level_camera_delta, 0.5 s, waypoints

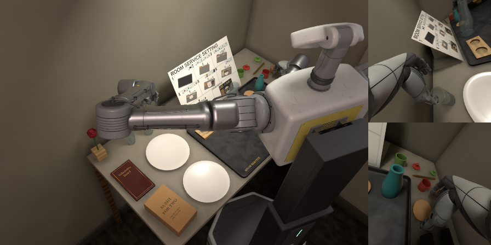R 527 1228 1309, 0 100 2, -25 -2 97, 58, tips 10 0 134, 16 102 136, 7 47 80, -11 44 71. L -160 1095 983, 0 100 1, -42 1 -91, 72, tips 11 -7 134, 25 -95 136, 6 -95 136, -11 -95 131. Base. Camera 1282, 0 78 63, 100 0 0

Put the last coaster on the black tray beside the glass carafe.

R500500500500500500499t500500500i500500500m500500500r500500500 L477517488499501500499t500499500i500500500m500500500r500500500 B500500500
